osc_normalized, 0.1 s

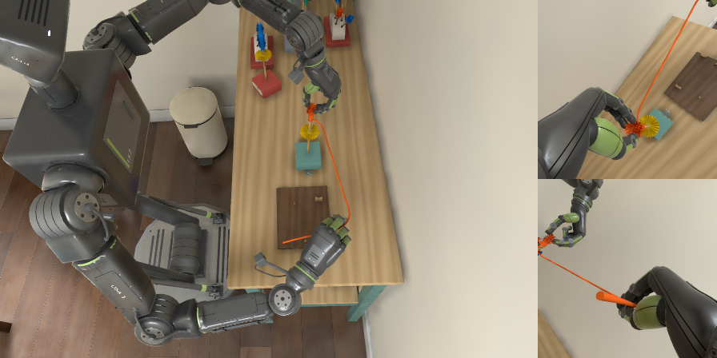R 579 -176 217, 59 67 -44, 29 33 90, 0, tips 15 43 124, 23 49 125, 6 48 125, -10 43 56, -22 42 51. L 539 128 281, -34 11 -94, -89 29 35, 14, tips 15 -32 123, 24 -61 125, 6 -62 125, -10 -42 56, -22 -41 51. Base. Camera 471 -515 1056, -6 48 -87, 100 -2 -8

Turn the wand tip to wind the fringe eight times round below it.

[-0.001, 0.006, 0.000, 0.000, 0.000, 0.000, 1.00, 0.000, 0.000, 0.000, 0.000, 0.000, 0.000, 0.000, 0.000, 0.000, 0.000, 0.000, 0.000, 0.000, 0.000, 0.000, 0.000, 0.003, 0.001, 0.016, 0.005, 0.316, 1.00, 0.000, 0.000, 0.000, 0.000, 0.000, 0.000, 0.000, 0.000, 0.000, 0.000, 0.000, 0.000, 0.000, 0.000, 0.000, 0.000, 0.000, 0.000]
